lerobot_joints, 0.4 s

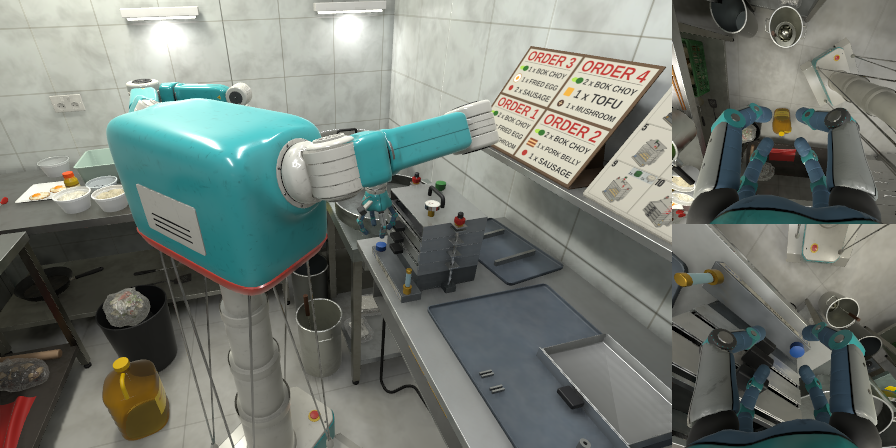R joints 87 48 -102 115 80 -65 37, 382 -175 160, 4 -6 -100, 65 76 -1, 56, tips 0 -35 123, 35 0 123, 0 34 123, -33 0 123. L joints 58 80 -54 126 -89 89 -17, 359 325 275, 0 0 -100, 24 -97 0, 40, tips 0 26 123, 26 0 123, 0 -27 123, -27 0 123. Torso joints 608. Base. Camera -446 -636 746, 69 51 -52, 58 -81 -2
{"right_j1.pos": 86.6, "right_j2.pos": 47.9, "right_j3.pos": -101.7, "right_j4.pos": 115.4, "right_j5.pos": 79.7, "right_j6.pos": -65.0, "right_j7.pos": 37.4, "right_grip.pos": 45, "right_thumb_x.pos": 0.0, "right_thumb_y.pos": -35.2, "right_thumb_z.pos": 123.2, "right_index_x.pos": 35.0, "right_index_y.pos": 0.0, "right_index_z.pos": 123.5, "right_middle_x.pos": 0.0, "right_middle_y.pos": 34.4, "right_middle_z.pos": 123.0, "right_ring_x.pos": -33.3, "right_ring_y.pos": 0.0, "right_ring_z.pos": 122.7, "left_j1.pos": 58.1, "left_j2.pos": 79.9, "left_j3.pos": -54.4, "left_j4.pos": 126.1, "left_j5.pos": -88.7, "left_j6.pos": 88.9, "left_j7.pos": -17.1, "left_grip.pos": 31, "left_thumb_x.pos": 0.0, "left_thumb_y.pos": 26.3, "left_thumb_z.pos": 122.9, "left_index_x.pos": 26.4, "left_index_y.pos": 0.0, "left_index_z.pos": 122.8, "left_middle_x.pos": 0.0, "left_middle_y.pos": -26.7, "left_middle_z.pos": 123.3, "left_ring_x.pos": -26.7, "left_ring_y.pos": 0.0, "left_ring_z.pos": 123.4, "t1.pos": 607.7, "forward.pos": 0.0, "left.pos": 0.0, "turn_left.pos": 0.0}

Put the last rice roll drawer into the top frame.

{"right_j1.pos": 86.8, "right_j2.pos": 50.5, "right_j3.pos": -101.8, "right_j4.pos": 122.7, "right_j5.pos": 77.4, "right_j6.pos": -65.9, "right_j7.pos": 42.5, "right_grip.pos": 46, "right_thumb_x.pos": 0.0, "right_thumb_y.pos": -35.1, "right_thumb_z.pos": 123.2, "right_index_x.pos": 36.0, "right_index_y.pos": 0.0, "right_index_z.pos": 123.5, "right_middle_x.pos": 0.0, "right_middle_y.pos": 35.7, "right_middle_z.pos": 123.0, "right_ring_x.pos": -36.1, "right_ring_y.pos": 0.0, "right_ring_z.pos": 123.4, "left_j1.pos": 58.2, "left_j2.pos": 79.8, "left_j3.pos": -54.4, "left_j4.pos": 126.1, "left_j5.pos": -88.7, "left_j6.pos": 89.0, "left_j7.pos": -17.0, "left_grip.pos": 31, "left_thumb_x.pos": 0.0, "left_thumb_y.pos": 26.7, "left_thumb_z.pos": 122.4, "left_index_x.pos": 27.5, "left_index_y.pos": 0.0, "left_index_z.pos": 122.7, "left_middle_x.pos": 0.0, "left_middle_y.pos": -26.6, "left_middle_z.pos": 123.3, "left_ring_x.pos": -26.6, "left_ring_y.pos": 0.0, "left_ring_z.pos": 123.4, "t1.pos": 607.7, "forward.pos": -0.2, "left.pos": 0.0, "turn_left.pos": 0.0}
